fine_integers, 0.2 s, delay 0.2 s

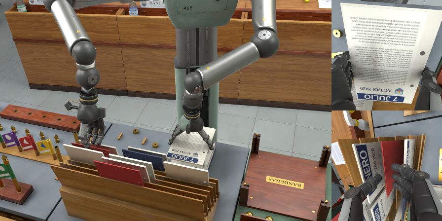R 599 -442 289, 28 -11 -95, -89 35 -31, 21, tips 0 -20 145, 23 18 146, 0 19 147, -23 19 147. L 463 -84 119, -4 -3 -100, 37 93 -4, 126, tips 0 83 140, 23 -80 143, 0 -80 143, -23 -80 143. Base. Camera 1560 -166 1165, -78 -1 -62, 4 100 -6
59933,-44194,28930,-16533,24336,-3803,2147,0,-2012,14452,2303,1847,14606,0,1904,14660,-2303,1907,14675,46313,-8373,11912,-5926,-30522,555,12610,0,8293,14044,2303,-7997,14252,0,-8022,14297,-2303,-8013,14304,0,0,0

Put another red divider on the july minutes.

59872,-44194,28305,-16534,24339,-3804,2138,0,-1960,14451,2303,1787,14604,0,1846,14657,-2303,1918,14671,46395,-8350,11388,-5943,-30593,578,12610,0,6693,14644,2303,-7000,14644,0,-7009,14687,-2303,-6937,14746,-5,7,-2
